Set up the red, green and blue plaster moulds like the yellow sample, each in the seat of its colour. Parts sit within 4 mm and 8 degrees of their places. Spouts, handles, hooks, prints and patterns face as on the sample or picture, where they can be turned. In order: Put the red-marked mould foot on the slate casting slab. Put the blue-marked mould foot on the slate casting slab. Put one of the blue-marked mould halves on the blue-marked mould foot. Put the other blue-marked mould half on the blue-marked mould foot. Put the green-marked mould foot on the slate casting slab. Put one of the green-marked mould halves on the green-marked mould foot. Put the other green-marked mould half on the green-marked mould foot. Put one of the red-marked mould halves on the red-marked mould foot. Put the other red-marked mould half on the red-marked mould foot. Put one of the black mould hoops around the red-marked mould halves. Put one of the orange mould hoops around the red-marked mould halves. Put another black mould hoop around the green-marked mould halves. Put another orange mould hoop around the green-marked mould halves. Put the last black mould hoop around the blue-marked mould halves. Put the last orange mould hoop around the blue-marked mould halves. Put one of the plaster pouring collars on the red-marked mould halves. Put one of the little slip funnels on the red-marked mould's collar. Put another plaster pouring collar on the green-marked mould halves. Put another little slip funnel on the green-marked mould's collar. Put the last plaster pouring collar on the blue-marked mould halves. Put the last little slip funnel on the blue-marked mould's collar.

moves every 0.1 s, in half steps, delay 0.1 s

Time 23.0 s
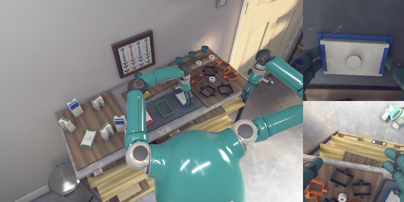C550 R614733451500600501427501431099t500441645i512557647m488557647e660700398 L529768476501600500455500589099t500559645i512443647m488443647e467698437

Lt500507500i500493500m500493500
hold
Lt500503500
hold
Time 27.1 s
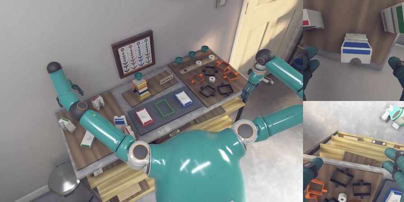C550 R614733451500600501427501431099t500441645i512557647m488557647e660700398 L364743464501600500425501434113t500566645i512436647m488436647e405697403

hold
hold
L499512504501500503500t500490500i500508500m500508500
L497524503t500487500i500511500m500512500
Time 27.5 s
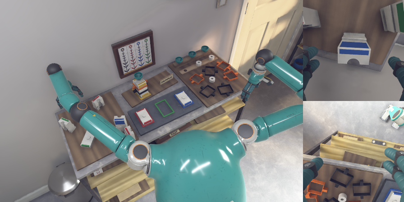C550 R614733451500600501427501431099t500441645i512557647m488557647e660700398 L363743464501600500425501434113t500566645i512436647m488436647e404697402

L497528501i500511500m500512500
L499526502t500493500i500511500m500512500
L501522503t500496500i500510500m500505500
L499518502t500496500i500504500m500505500
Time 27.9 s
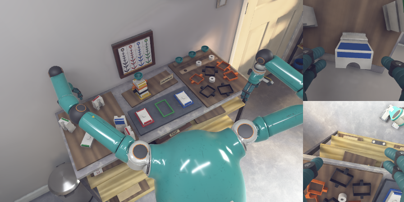C550 R614733451500600501427501431099t500441645i512557647m488557647e660700398 L363749464500600501425500434088t500554645i512448647m488449647e403699401

Lt500494500i500504500m500504500
Lt500501500m500504500
Lt500494501i500510500m500510500
Lt500497500i500501500m500501500
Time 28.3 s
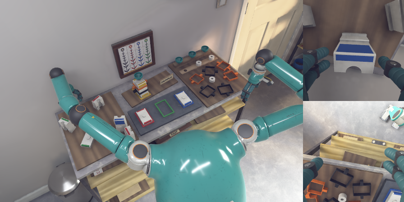C550 R614733451500600501427501431099t500441645i512557647m488557647e660700398 L363751465500600501425500434078t500549646i512454647m488454647e402700401

Lt500492500i500505500m500506500
Lt500498500i500505500m500505500
Lt500498500i500505500m500505500
Lt500496500i500505500m500505500
